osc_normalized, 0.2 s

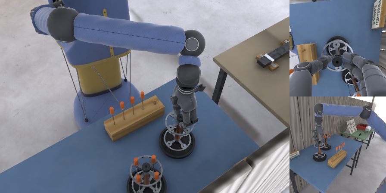R 835 161 218, -1 1 -100, 100 8 -1, 33, tips 0 -29 176, 15 24 178, -15 27 178. Base. Camera 1383 -193 1214, -56 20 -80, 36 93 -1

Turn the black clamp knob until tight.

[0.000, 0.000, 0.000, 0.000, 0.000, 0.000, 0.56, 0.000, 0.000, 0.000, 0.000, 0.008, 0.000, 0.000, 0.000, 0.000, 0.000, 0.000, 0.000]
